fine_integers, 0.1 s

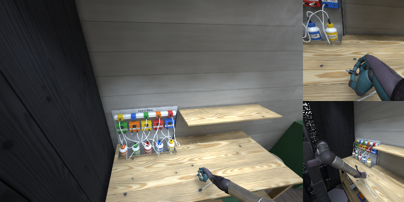R 423 -305 67, 19 50 -85, 93 -36 -1, 1, tips 18 35 106, 19 57 108, 7 45 63, -10 41 57, -22 41 51. Base. Camera 31 138 1011, 87 -11 -47, -13 -99 0
42347,-30455,6687,-22650,-15550,-6469,69,1824,3521,10585,1870,5718,10774,655,4463,6275,-1033,4139,5696,-2169,4128,5150,0,0,0

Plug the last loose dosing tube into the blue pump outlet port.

43722,-32339,13219,-23188,-14662,-6520,0,2034,5453,9291,2259,3764,9419,655,4468,6263,-1057,4161,5679,-2163,4217,5052,1,1,0
